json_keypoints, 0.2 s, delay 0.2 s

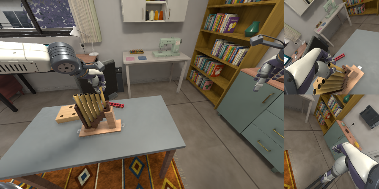R 625 -369 1121, 0 0 -100, 87 -50 0, 96, tips 15 -12 123, 21 106 124, 4 106 125, -13 107 122, -28 104 102. L 496 323 1058, 2 1 -100, -100 -8 -2, 7, tips 15 -35 124, 24 -56 125, 6 -58 125, -10 -43 56, -22 -42 51. Base. Camera 133 21 1360, 77 19 -61, 24 -97 0
{"right": {"points": [624.8, -369.4, 1240.6, 574.5, -340.5, 1120.5, 675.2, -398.2, 1120.6], "thumb": [14.9, -12.0, 123.1], "index": [21.1, 105.6, 124.2], "middle": [3.9, 106.3, 125.3], "ring": [-12.5, 106.7, 121.6], "little": [-28.1, 104.4, 102.2]}, "left": {"points": [493.3, 322.7, 1177.7, 482.8, 322.2, 1057.4, 509.6, 324.4, 1058.0], "thumb": [14.9, -35.1, 124.1], "index": [23.9, -55.6, 125.4], "middle": [5.6, -58.5, 125.1], "ring": [-10.1, -42.8, 56.3], "little": [-22.0, -42.1, 51.2]}, "base": [0.0, 0.0, 0.000]}

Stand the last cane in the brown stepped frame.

{"right": {"points": [625.2, -369.2, 1240.4, 574.9, -340.4, 1120.3, 675.5, -398.2, 1120.4]}, "left": {"points": [487.5, 319.8, 1176.5, 480.8, 319.2, 1056.3, 500.7, 320.9, 1056.8], "thumb": [15.9, -50.4, 119.0], "index": [22.1, -48.3, 122.5], "middle": [5.5, -50.1, 121.2], "ring": [-10.4, -42.2, 55.7], "little": [-21.4, -41.7, 51.3]}}
